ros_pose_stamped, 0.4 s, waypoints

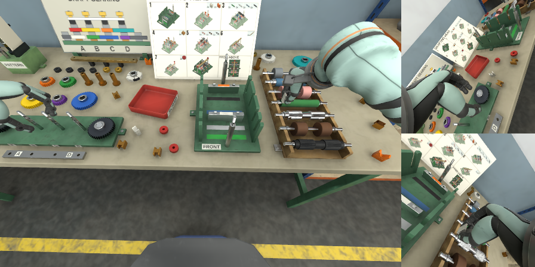R 536 -241 140, -1 -1 -100, 99 -14 0, 10, tips 12 27 104, 17 49 106, 3 50 105. L 413 343 193, 0 -1 -100, -90 43 0, 36, tips 13 -15 104, 18 -64 105, 4 -64 105. Base. Head 0 42. Camera 198 0 458, 56 0 -83, 0 -100 0
right_pose: {position: {x: 0.5357, y: -0.2413, z: 0.1404}, orientation: {x: 0.756, y: 0.654, z: -0.006, w: 0.003}}
right_gripper: {position: 0.0095}
right_thumb: {thumb_x: 0.0122, thumb_y: 0.0273, thumb_z: 0.1043}
right_index: {index_x: 0.0175, index_y: 0.0486, index_z: 0.1059}
right_middle: {middle_x: 0.0032, middle_y: 0.0502, middle_z: 0.1051}
left_pose: {position: {x: 0.4134, y: 0.3427, z: 0.1929}, orientation: {x: 0.535, y: -0.845, z: 0.003, w: 0.002}}
left_gripper: {position: 0.0356}
left_thumb: {thumb_x: 0.0125, thumb_y: -0.0154, thumb_z: 0.1043}
left_index: {index_x: 0.0177, index_y: -0.0638, index_z: 0.1054}
left_middle: {middle_x: 0.0035, middle_y: -0.0635, middle_z: 0.1052}
base: {forward: 0.0000, left: 0.0000, turn_left: 0.000}
head: {pan: 0.002, tilt: 0.734}

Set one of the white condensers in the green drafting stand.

right_pose: {position: {x: 0.5538, y: -0.1371, z: 0.1245}, orientation: {x: 0.721, y: 0.692, z: -0.003, w: 0.000}}
right_gripper: {position: 0.0000}
right_thumb: {thumb_x: 0.0135, thumb_y: 0.0384, thumb_z: 0.1006}
right_index: {index_x: 0.0175, index_y: 0.0406, index_z: 0.1027}
right_middle: {middle_x: 0.0034, middle_y: 0.0471, middle_z: 0.1037}
left_pose: {position: {x: 0.4131, y: 0.3432, z: 0.1930}, orientation: {x: 0.535, y: -0.845, z: 0.004, w: 0.001}}
left_gripper: {position: 0.0358}
left_thumb: {thumb_x: 0.0127, thumb_y: -0.0152, thumb_z: 0.1043}
left_index: {index_x: 0.0177, index_y: -0.0640, index_z: 0.1054}
left_middle: {middle_x: 0.0036, middle_y: -0.0632, middle_z: 0.1055}
head: {pan: -0.009, tilt: 0.717}
